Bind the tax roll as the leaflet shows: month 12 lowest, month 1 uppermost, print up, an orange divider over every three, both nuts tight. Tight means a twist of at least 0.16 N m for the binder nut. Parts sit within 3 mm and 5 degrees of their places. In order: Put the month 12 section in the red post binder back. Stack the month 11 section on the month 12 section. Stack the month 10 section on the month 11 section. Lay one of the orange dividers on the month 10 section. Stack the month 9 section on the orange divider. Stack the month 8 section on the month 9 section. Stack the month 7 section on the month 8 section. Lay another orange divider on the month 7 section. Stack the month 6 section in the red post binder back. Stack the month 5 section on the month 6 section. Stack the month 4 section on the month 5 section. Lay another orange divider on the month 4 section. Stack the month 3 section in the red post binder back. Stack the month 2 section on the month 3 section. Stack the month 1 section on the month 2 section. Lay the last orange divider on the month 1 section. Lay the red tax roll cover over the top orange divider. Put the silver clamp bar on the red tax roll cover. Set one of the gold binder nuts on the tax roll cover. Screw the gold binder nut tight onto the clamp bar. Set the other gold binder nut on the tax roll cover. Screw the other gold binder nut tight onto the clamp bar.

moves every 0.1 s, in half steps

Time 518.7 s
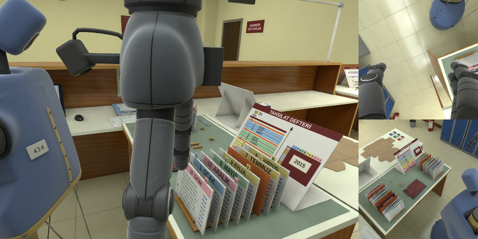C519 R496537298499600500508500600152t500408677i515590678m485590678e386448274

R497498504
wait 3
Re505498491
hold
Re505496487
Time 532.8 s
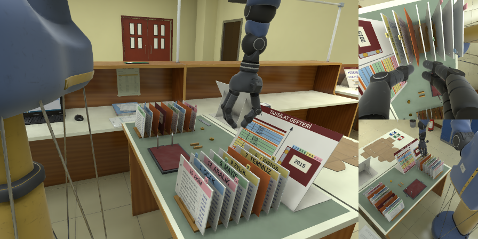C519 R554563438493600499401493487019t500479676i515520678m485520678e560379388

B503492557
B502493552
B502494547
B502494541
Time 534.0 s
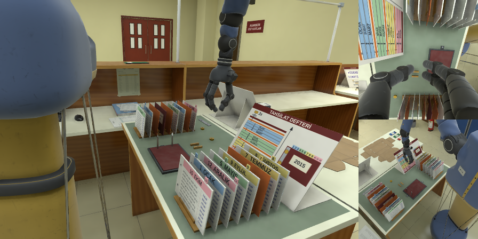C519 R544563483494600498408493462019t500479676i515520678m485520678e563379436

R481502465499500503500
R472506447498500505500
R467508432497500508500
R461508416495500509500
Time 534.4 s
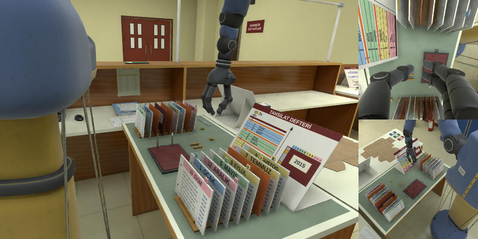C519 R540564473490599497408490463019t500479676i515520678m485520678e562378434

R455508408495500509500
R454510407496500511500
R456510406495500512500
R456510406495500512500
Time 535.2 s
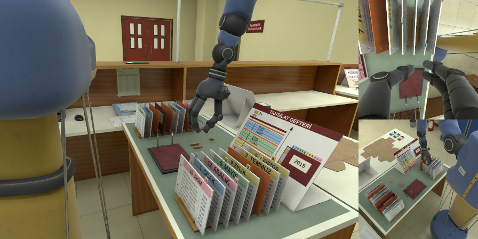C519 R521570435477597491410475464019t500479676i515520678m485520678e564379430

R471536436500500496500
R478538455503500492500
R484534472503500492500
R491520487501500493500
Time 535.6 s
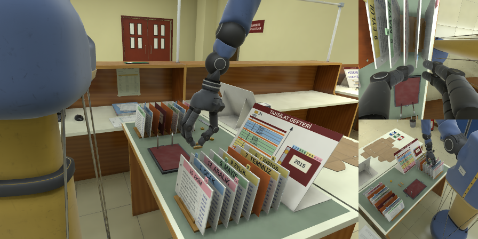C519 R517577425481598492409479463019t500479676i515520678m485520678e569389430

hold
R497498499
hold
hold
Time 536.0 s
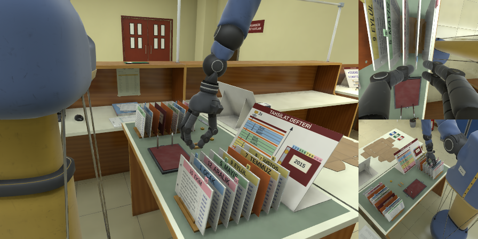C519 R517578424482598492409481464019t500479676i515520678m485520678e569390431

hold
hold
R499500503
hold
hold
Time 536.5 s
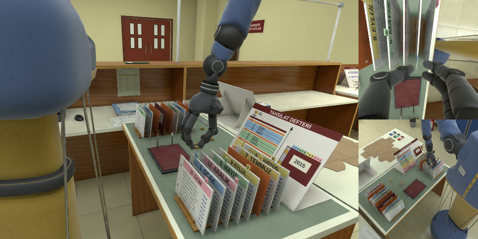C519 R517579425482598492409481463019t500479676i515520678m485520678e569391431

R497498499502500499500
hold
R496506497
R496522493502498495500
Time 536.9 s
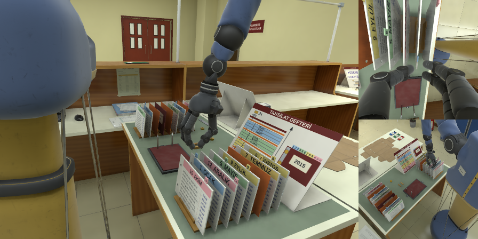C519 R517579425482598493409481463019t500479676i515520678m485520678e570391431

R496536491505498491500
R495542494505500491500
R494532496504500494500
hold
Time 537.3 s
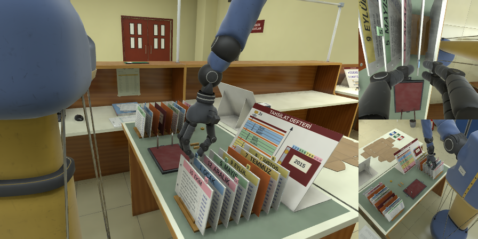C519 R516587424487599495408486462019t500479676i515520678m485520678e574402432

hold
hold
R497498499
R497502499t500504500i500496500m500496500
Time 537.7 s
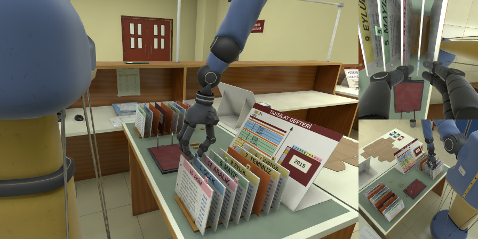C519 R516587423488599496408487462019t500479676i515520678m485520678e574402432

R497508499
R497510499498502501500t500504500i500496500m500496500
R497510499t500504500i500496500m500496500
R496508500t500504500i500496500m500496500
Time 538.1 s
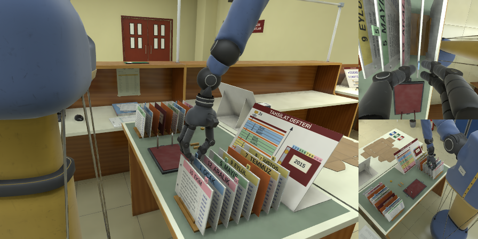C519 R516590423487599495408486463010t500484676i515516678m485516678e575405433

R496506500t500504500i500496500m500496500
Rt500504500i500496500m500496500
Rt500504500i500496500m500496500
Rt500499500i500496500m500496500
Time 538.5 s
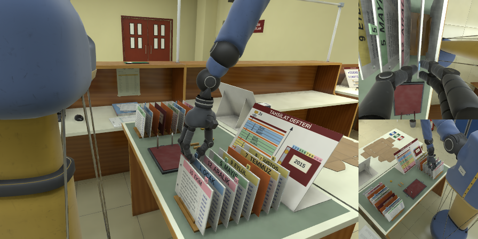C519 R515590423487599495408486463001t500487677i515511678m485511678e575406433

Rt500504498i500497499m500497499
Rt500514493i500491495m500491495
R499496498499498498500t500523488i500485492m500485492
R501490497496498497500t500523488i500483492m500484492
R503488492
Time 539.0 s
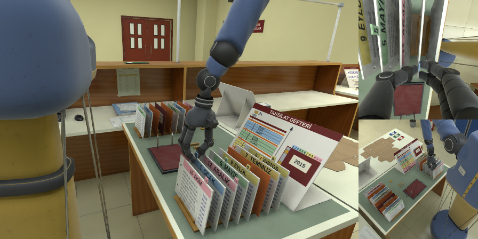C519 R516590423488599494408487462000t500489675i515510677m485510677e575406433

R506490484496500497500
R508494476
R509498473
R507502479503500501500
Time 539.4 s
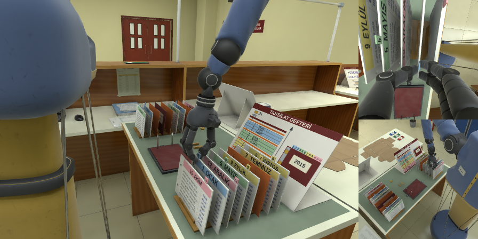C519 R518589419489599493408487463000t500490675i515510677m485510677e575404433

R502506486504500500500
R501506493504500500500
hold
hold
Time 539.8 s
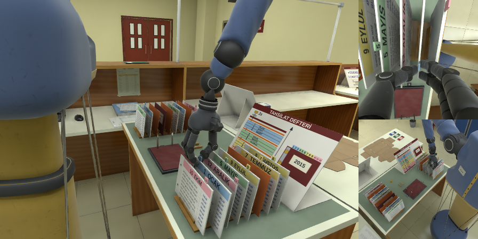C519 R518590417488599495408487462000t500490675i515510677m485510677e575405433

hold
R496500500500500500500t500519490i500484493m500485494
R496500500499500503500t500509496i500493497m500493497
R496494500t500499500i500501500m500501500
R498486501t500498500i500502500m500502500
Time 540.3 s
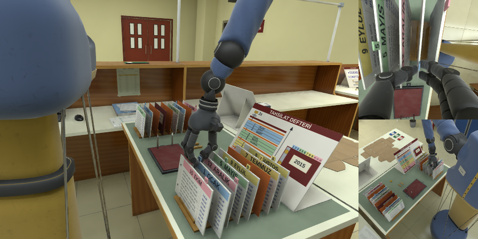C519 R518590418487599495408486462000t500488676i515511678m485511677e575405433

R500478500t500498500i500503500m500503500e492476488
R503468501t500497500i500503500m500503500
R506452508t500493500i500506500m500506500
R513442518i500506500m500506500
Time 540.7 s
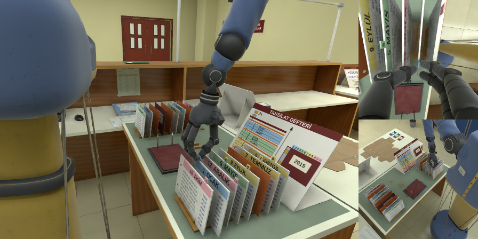C519 R519584418487599495408486462009t500484676i515515678m485515677e572397431

R521458539t500495500
R527484556500502500500t500498501m500503501
R524516549t500499501
R515536531
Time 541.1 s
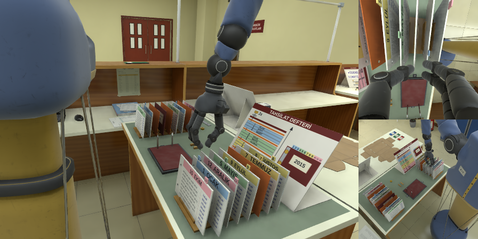C519 R524580428487599495408486463018t500479677i515519678m485520678e569390431

R504544509
R496536497499500498500
R494520496
hold
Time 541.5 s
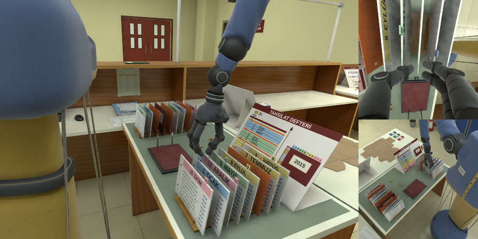C519 R525588429487599494408486463018t500479677i515519678m485520678e573399433

hold
hold
R498502496t500505500i500497501m500495500
R498508496503498501500t500506500i500496501
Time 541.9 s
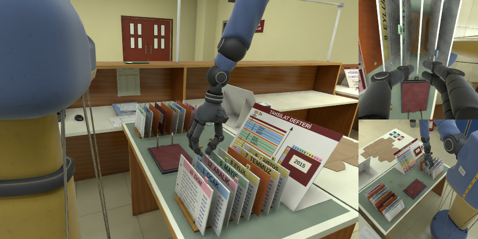C519 R524588429488599494408487463016t500480677i515519678m485519678e573399433

R499510498t500506500i500495500m500494500
R499508498t500506500i500494500m500494500
R497504499t500506500i500494500m500494500
R497502499t500506500i500494500m500494500
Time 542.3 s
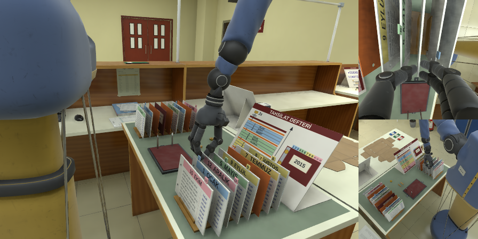C519 R525590428487599495408486462002t500488677i515513679m485512679e574401433

R497502499t500501500i500497500m500499500
Rt500509495i500493496m500492496
Rt500519490i500486493m500486493
R497498499t500525486i500481491m500481491
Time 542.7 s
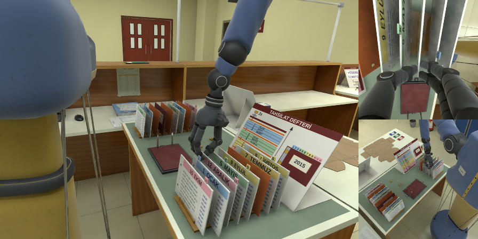C519 R525591428487599495408486462000t500489676i515511678m485510678e574402433

hold
Rm500481491
hold
hold
R497498499
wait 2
R500476500499500503500
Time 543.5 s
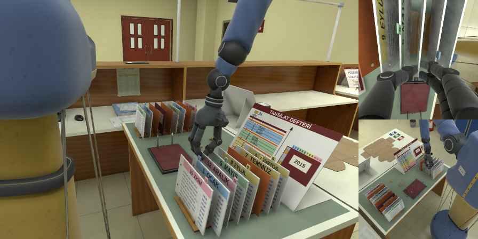C519 R524591428487599495408486462000t500490676i515511678m485510678e574402433

R504454503496500506500
R505428511494502510500
R504414522495502512500
R502406541496500511500e454406483
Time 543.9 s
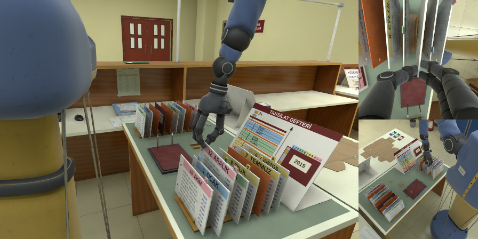C519 R525578431481598493409480463000t500490676i515511678m485510678e567387431

R499406556495500509500
R494406565495500507500
R494408565496500506500
R494408570497500508500
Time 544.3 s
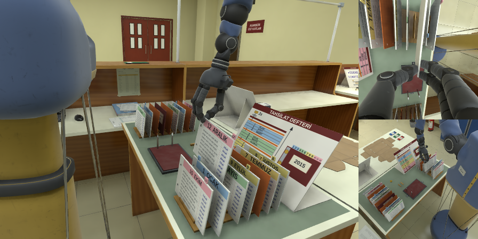C519 R525558444476597490410474464000t500490676i515511678m485510678e556368429

R490414571497500508500
R482432582494500516500
R476458592490500525500t500523488i500480491m500482492
R470482603486500531500
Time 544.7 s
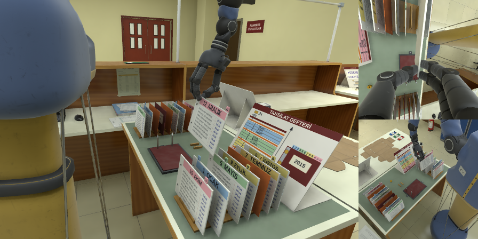C519 R521544460467593486414464465000t500490676i515511678m485510678e550360431

R467500610486500536500
R464512609486500536500
R462520605487500537500e565614564
R462532596486500536500
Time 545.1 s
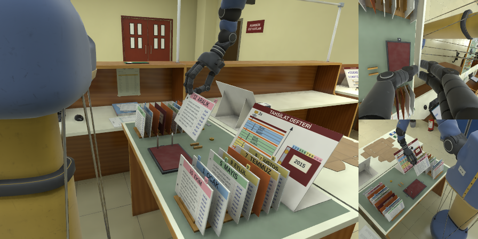C519 R514546483445580477426440470000t500490676i515510678m485510678e562378442

R464546586486500536500
R470556575487502533500
R475562563488502530500
R480556550492500524500
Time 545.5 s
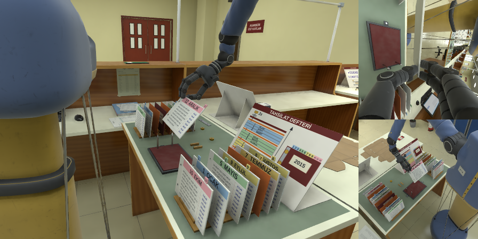C519 R508557500427562470443421477000t500490676i515510678m485510678e574409453

R486538531494500516500
R489524519495500509500
R491518513496500506500
R491518513497500508500
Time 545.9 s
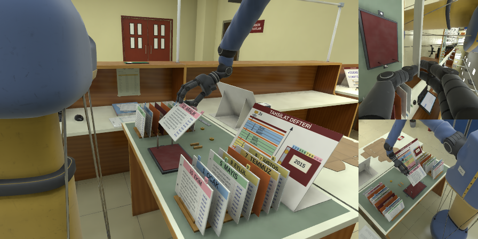C519 R506564506422553468450415480000t500490676i515510678m485510678e577427456

R494520514497500508500
R494520514497500508500e510610484
R493520512495500509500e509644469
R494516510495500509500e505654464
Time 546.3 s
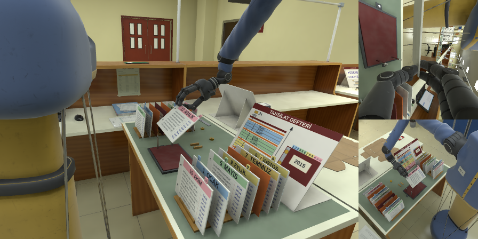C519 R505569510418548467456412482000t500490676i515510678m485510678e580447453

R495512503496500506500e499634471
R493508499496500506500e494618478
R490508498496500506500e490606485
R491512500496500506500e488588499
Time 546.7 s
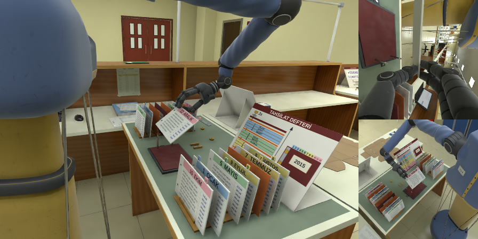C519 R504573511416543467460410484000t500490676i515510678m485510678e579467449

R495510503496498506500e486568512
R493512504496498506500e486554522
R493512504496498506500e487540524
R495512503496500506500e489528528
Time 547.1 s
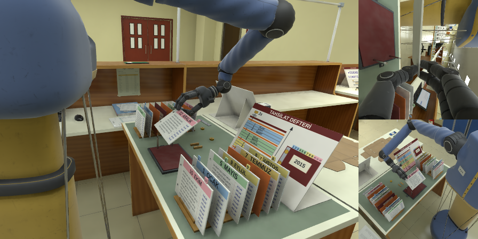C519 R504576513414538465465407486000t500490676i515510678m485510678e577476452

R495512503496500506500e489522532
R495512503496500506500e488520535
R495512503496500506500t500522488i500481490m500480490e488518535
R496512502496500506500e487516537
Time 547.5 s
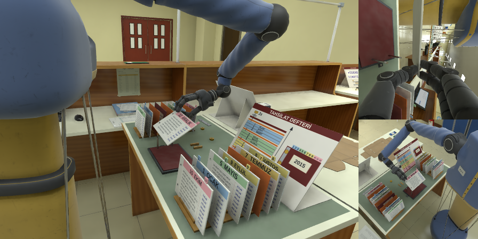C519 R503579514412533465470405488000t500490676i515510678m485510678e576478458

R496514500496500506500e486514536
R496512500496500506500e486512540
R495514498496500506500e485514543
R496514500496500506500e484512544
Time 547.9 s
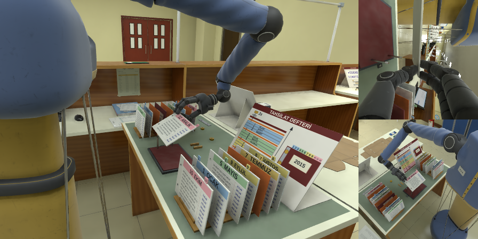C519 R503582515411527464474404490000t500490676i515510678m485510678e574479464

R496514500496500506500e483512546
R496512500498500505500e484512550
R495514498497500508500e478512555
R495514498497500508500e476512561
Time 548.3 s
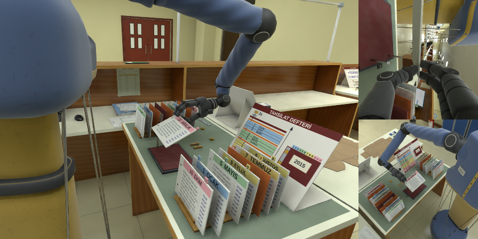C519 R503585515409522464480402492000t500490676i515510678m485510678e571479473

R496512500496500506500e475510559
R493514499496500506500e472510565
R495518498495500507500e461510579
R492518497495500509500e454508594
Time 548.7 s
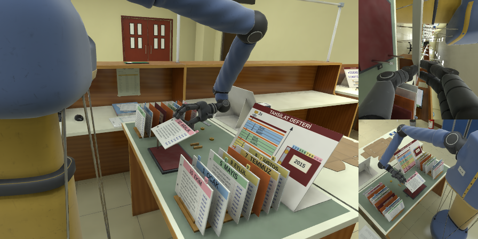C519 R503589516408516463485401495000t500490676i515510678m485510678e567480483

R492518497495500509500e445504605
R492518497497500508500
R490518498497500508500
R491518495495500509500e435498603
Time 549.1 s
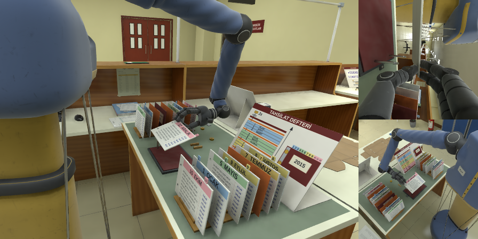C519 R503594517407509464491400497000t500490676i515510678m485510678e558481500

R492524497495500512500e437506591
R495526498493498512500e446516567
R496516495495498509500e465518537
hold
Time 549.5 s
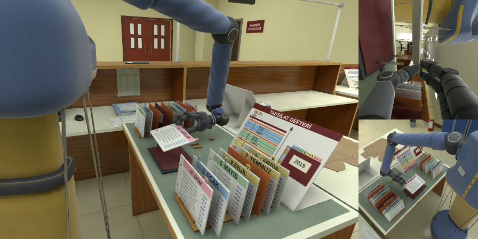C519 R502598517407500463500400501000t500490676i515510678m485510678e548483513

hold
R497498495
hold
hold
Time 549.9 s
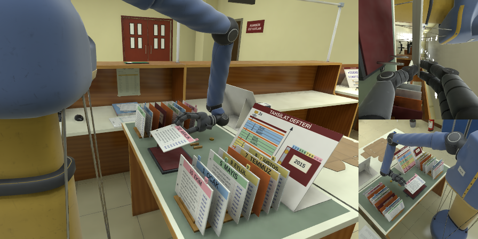C519 R503598517407500463499400501000t500490676i515510678m485510678e548483512

hold
hold
R496498493
hold
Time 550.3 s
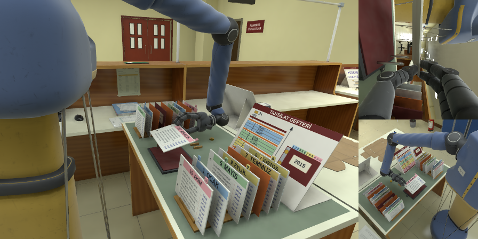C519 R502599517407500463499400501000t500490676i515510678m485510678e549483512

R496496495
hold
hold
R496498497
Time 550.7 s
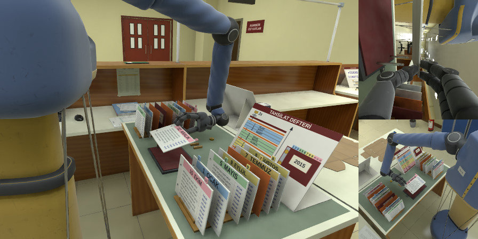C519 R502599517407500463499400501000t500490676i515510678m485510678e549483512

R496506495498500501500
R497516495498498501500t500521489e484518512
R498520496e487520509
R496520497e488524503
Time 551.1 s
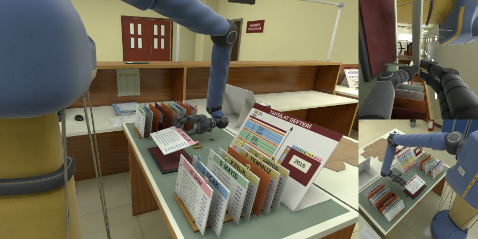C519 R502602517408499462500400501000t500490676i515510678m485510678e547485513

R496520495e488526503
R496520497e489526501
R496520497e489526501
R498520496e491524500
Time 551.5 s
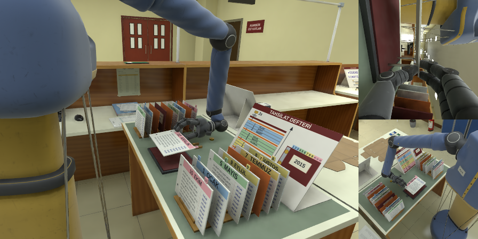C519 R502607516408499462500400501000t500490676i515509678m485510678e547489512

R498512496
R498502496
hold
hold
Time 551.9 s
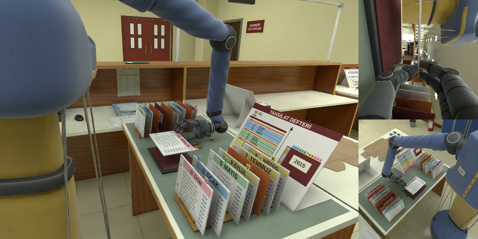C519 R502608516407499462500400501000t500490676i515509677m485510678e547491511

R497498499502500499500
hold
R498492496
R498482496499500498500
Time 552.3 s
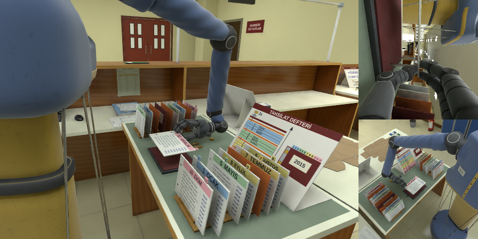C519 R502608516407500462500400500000t500490676i515509677m485510678e547490511

R499482498e508490494
R500490500e505498493
R500502500500502500500e500510496
R500510500e493520499
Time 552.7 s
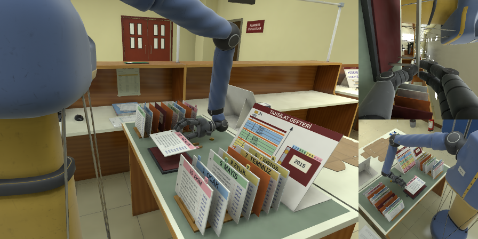C519 R503607517407500463500400500000t500490676i515509677m485510678e550488508

R499510498e492518502
hold
R496498497
hold
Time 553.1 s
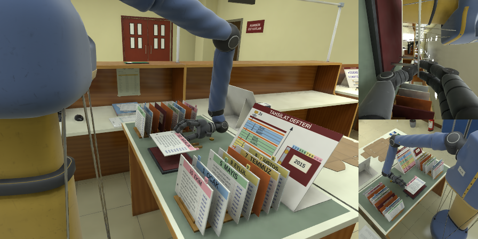C519 R503608517407500463500400501000t500490676i515509677m485510678e550489508

hold
R496490497
R498484496e505492497
R498482496499502498500e512492488
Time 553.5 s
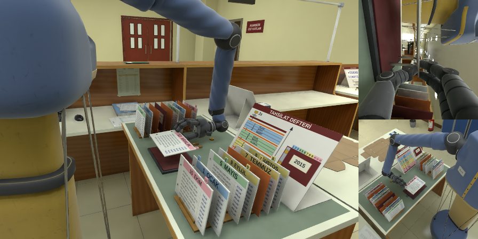C519 R503607517407500463500400500000t500490676i515509677m485510678e551488507

R501486497499504498500e513496485
R501496497m500479489
R499504498
R496510497
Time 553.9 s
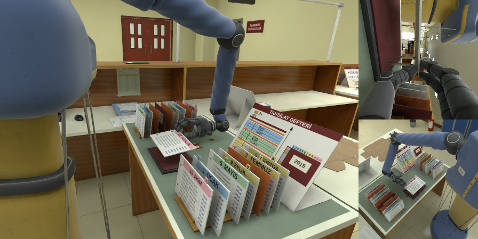C519 R503607517407500464499400501000t500490676i515509677m485510678e553487504

R496510497
R496506497
R496500497500502500500
hold
